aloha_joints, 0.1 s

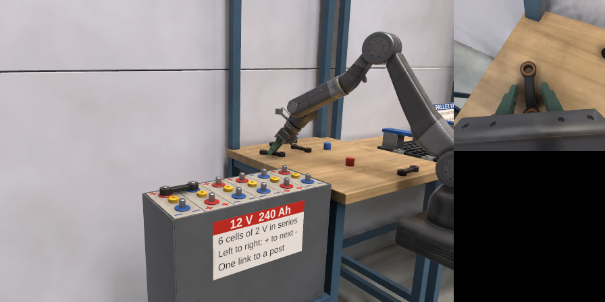R joints -19 44 74 15 26 -21, 717 186 871, 53 30 -80, 49 -87 0, 42. Torso joints 353. Base. Camera -478 1168 1236, 82 -52 -23, -53 -85 0
[-0.333, 0.762, 1.300, 0.254, 0.447, -0.368, 0.38, 0.353, 0.000, 0.000, 0.000]

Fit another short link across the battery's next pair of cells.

[-0.333, 0.767, 1.301, 0.258, 0.441, -0.373, 0.38, 0.353, 0.000, 0.000, 0.000]
